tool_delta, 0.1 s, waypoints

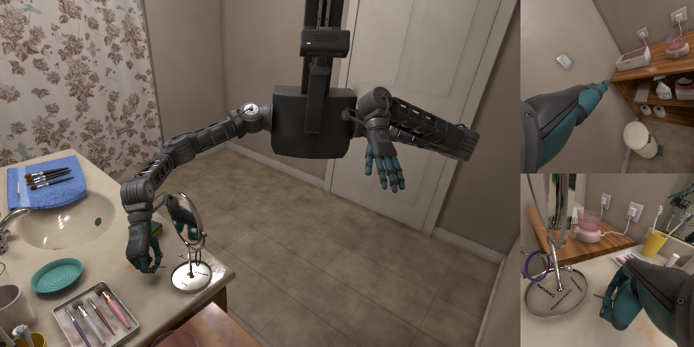R -279 664 634, 33 94 -5, -15 0 -99, 0, tips 18 37 106, 19 52 107, 6 44 67, -10 41 59. L 326 431 754, 0 99 -11, -5 11 99, 30, tips 56 -104 75, 27 -144 97, 4 -153 102, -17 -145 97. Base. Camera 690, 1 48 87, 100 -2 0

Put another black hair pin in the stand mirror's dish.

R515477500492501526501t500503499i501497499m500500499r500500499 L501498500500500501499t501500499i500500500m500500500r500500500 B500500500
